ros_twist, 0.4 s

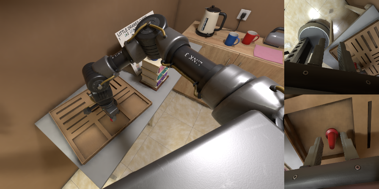R 472 -20 41, 0 0 -100, 94 35 0, 36. L 399 384 348, 0 0 -100, 87 -50 0, 26. Base. Camera 118 -31 640, 55 -26 -79, -42 -91 0

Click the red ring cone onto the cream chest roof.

right_twist: {linear: {x: 0.000, y: 0.002, z: -0.023}, angular: {x: 0.00, y: 0.00, z: 0.00}}
right_gripper: {position: 0.036}
left_twist: {linear: {x: 0.000, y: 0.000, z: 0.000}, angular: {x: 0.00, y: 0.00, z: 0.00}}
left_gripper: {position: 0.026}
cmd_vel: {linear: {x: 0.000, y: 0.000}, angular: {z: 0.000}}
